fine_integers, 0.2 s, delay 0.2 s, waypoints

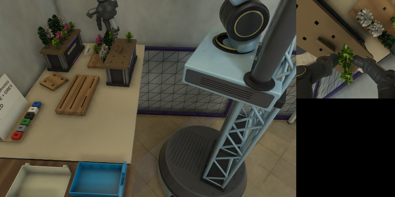R 672 -7 1033, -3 -17 -99, 90 -43 5, 22, tips 0 -24 175, 30 95 176, 0 21 177, -30 98 175. Base. Camera 10 777 1521, 35 -62 -70, -87 -49 0
67228,-663,103294,25490,15988,-1687,2210,0,-2392,17457,3034,9497,17599,0,2148,17651,-3034,9783,17480,0,0,0

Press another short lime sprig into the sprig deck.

59847,-802,102794,25140,16502,-1969,776,0,-970,16930,3034,9402,17579,0,-40,16730,-3034,9465,17606,48,0,0
